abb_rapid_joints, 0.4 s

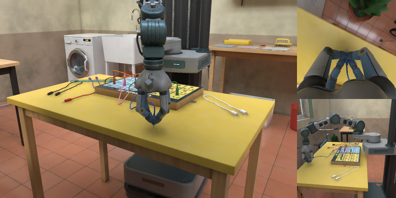R joints 6 -33 65 52 0 63 144, 694 220 44, 0 0 -100, -44 -90 0, 11, tips 0 -12 153, 9 0 152, 0 18 156, -17 0 156. Torso joints 573. Base. Camera 1364 547 349, -85 -44 -31, -46 89 -1
MoveAbsJ [6.1,-32.8,64.9,52.1,-0.5,62.8,143.5], vmax, fine, tool0;
g_MoveTo 11.1;
Set_thumb [0.0,-11.9,153.3];
Set_index [9.1,0.0,152.2];
Set_middle [0.0,18.2,155.8];
Set_ring [-17.3,0.0,156.1];
Set_torso [573.2];
Set_base [0.0,0.0,0.0];

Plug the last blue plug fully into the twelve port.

MoveAbsJ [6.0,-32.7,62.7,52.5,-0.5,64.7,143.5], vmax, fine, tool0;
g_MoveTo 0.0;
Set_thumb [0.0,-9.4,152.2];
Set_index [3.4,0.0,148.8];
Set_middle [0.0,2.8,147.9];
Set_ring [-3.2,0.0,148.5];
Set_base [0.1,0.0,0.0];
